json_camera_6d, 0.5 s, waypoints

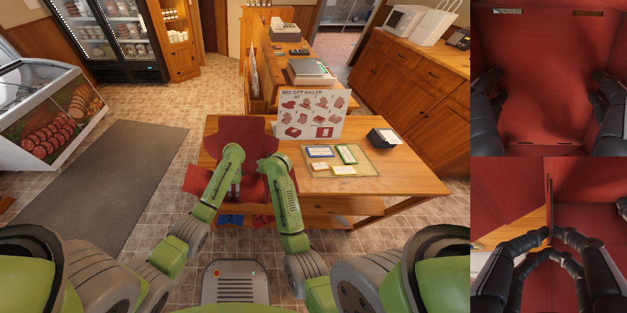R 147 48 782, 1 6 100, -100 -1 1, 0, tips 18 -4 146, 18 8 146, -18 5 145, -18 -5 145. L -6 148 803, 0 62 78, 3 -78 62, 120, tips 18 68 146, 18 -69 146, -18 -69 146, -18 68 146. Base. Head 0 52. Camera 1597, 0 -62 -78
{"right": {"position": [0.147, 0.048, 0.782], "rotation": [-0.009, 0.998, -0.062, -1.000, -0.009, 0.013], "gripper": 0.000, "thumb": [0.018, -0.004, 0.146], "index": [0.018, 0.008, 0.146], "middle": [-0.018, 0.005, 0.145], "ring": [-0.018, -0.005, 0.145]}, "left": {"position": [-0.006, 0.148, 0.803], "rotation": [-1.000, -0.020, 0.016, 0.026, -0.785, 0.619], "gripper": 0.120, "thumb": [0.018, 0.068, 0.146], "index": [0.018, -0.069, 0.146], "middle": [-0.018, -0.069, 0.146], "ring": [-0.018, 0.068, 0.146]}, "base": [0.000, 0.000, 0.000], "head": [0.000, 0.902]}

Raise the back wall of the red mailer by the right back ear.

{"right": {"position": [0.147, 0.071, 0.779], "rotation": [-0.011, 1.000, 0.002, -1.000, -0.011, 0.011], "gripper": 0.000, "thumb": [0.019, 0.018, 0.133], "index": [0.017, -0.026, 0.124], "middle": [-0.018, -0.025, 0.125], "ring": [-0.018, 0.025, 0.125]}, "left": {"position": [-0.008, 0.156, 0.809], "rotation": [-1.000, -0.007, 0.010, 0.012, -0.786, 0.618], "gripper": 0.105, "thumb": [0.018, 0.067, 0.147], "index": [0.018, -0.059, 0.149], "middle": [-0.018, -0.067, 0.147], "ring": [-0.018, 0.069, 0.146]}, "base": [0.001, 0.000, 0.000], "head": [0.001, 0.902]}
